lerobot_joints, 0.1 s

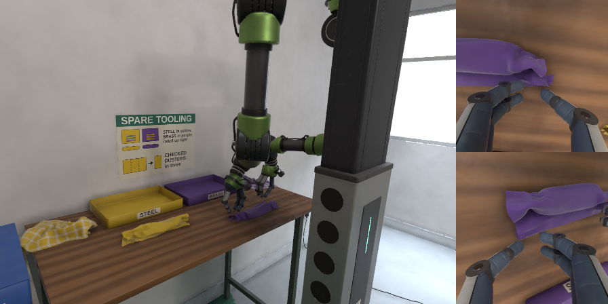R joints -8 -14 97 -20 -86 -80, 357 -172 892, 0 34 -94, 0 94 34, 24, tips 0 -21 145, 12 20 147, -12 20 146. L joints -44 -1 80 -29 -107 -47, 340 39 878, 0 0 -100, 0 100 0, 24, tips 0 21 145, 12 -20 146, -12 -20 147. Torso joints 839. Base. Camera -430 777 1344, 73 -66 -21, -66 -75 4
{"right_j1.pos": -8.2, "right_j2.pos": -14.2, "right_j3.pos": 96.7, "right_j4.pos": -19.9, "right_j5.pos": -85.7, "right_j6.pos": -79.7, "right_grip.pos": 19, "right_thumb_x.pos": 0.0, "right_thumb_y.pos": -21.3, "right_thumb_z.pos": 145.5, "right_index_x.pos": 11.5, "right_index_y.pos": 20.1, "right_index_z.pos": 146.5, "right_middle_x.pos": -11.5, "right_middle_y.pos": 20.1, "right_middle_z.pos": 146.3, "left_j1.pos": -44.2, "left_j2.pos": -0.8, "left_j3.pos": 79.5, "left_j4.pos": -28.6, "left_j5.pos": -107.0, "left_j6.pos": -47.1, "left_grip.pos": 19, "left_thumb_x.pos": 0.0, "left_thumb_y.pos": 21.2, "left_thumb_z.pos": 145.5, "left_index_x.pos": 11.5, "left_index_y.pos": -20.3, "left_index_z.pos": 146.5, "left_middle_x.pos": -11.5, "left_middle_y.pos": -20.2, "left_middle_z.pos": 146.9, "t1.pos": 839.0, "forward.pos": 0.0, "left.pos": 0.0, "turn_left.pos": 0.0}

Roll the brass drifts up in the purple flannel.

{"right_j1.pos": -8.2, "right_j2.pos": -14.2, "right_j3.pos": 96.7, "right_j4.pos": -19.9, "right_j5.pos": -85.7, "right_j6.pos": -79.7, "right_grip.pos": 19, "right_thumb_x.pos": 0.0, "right_thumb_y.pos": -20.9, "right_thumb_z.pos": 145.3, "right_index_x.pos": 11.5, "right_index_y.pos": 19.7, "right_index_z.pos": 146.8, "right_middle_x.pos": -11.5, "right_middle_y.pos": 20.2, "right_middle_z.pos": 146.2, "left_j1.pos": -44.0, "left_j2.pos": -0.5, "left_j3.pos": 77.0, "left_j4.pos": -28.3, "left_j5.pos": -104.8, "left_j6.pos": -46.1, "left_grip.pos": 20, "left_thumb_x.pos": 0.0, "left_thumb_y.pos": 20.6, "left_thumb_z.pos": 145.3, "left_index_x.pos": 11.5, "left_index_y.pos": -19.7, "left_index_z.pos": 146.5, "left_middle_x.pos": -11.5, "left_middle_y.pos": -19.5, "left_middle_z.pos": 146.9, "t1.pos": 839.0, "forward.pos": 0.0, "left.pos": -0.1, "turn_left.pos": 0.0}
